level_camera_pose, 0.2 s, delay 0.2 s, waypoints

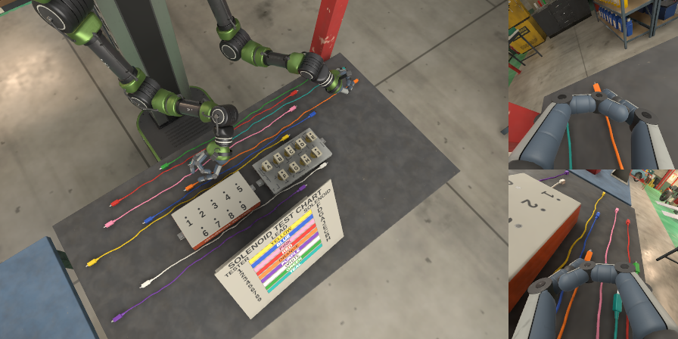R -190 1102 427, -68 47 -56, -73 -42 53, 1, tips 0 -19 146, 12 -21 98, -12 18 147. L 404 1098 845, 74 46 48, 29 43 -86, 0, tips 0 19 146, 12 22 98, -12 -18 146. Base. Camera 1979, 1 93 38, 100 -1 0
R452775357432547444427458553001t500500500i500500500m500500500 L601774461574546548529543414000t500500500i500500500m500500500 B500500500

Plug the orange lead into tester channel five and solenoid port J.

R453778355428547449431461561001i500500501m500501500 L601778462572547551535539415000i500500499m500499500
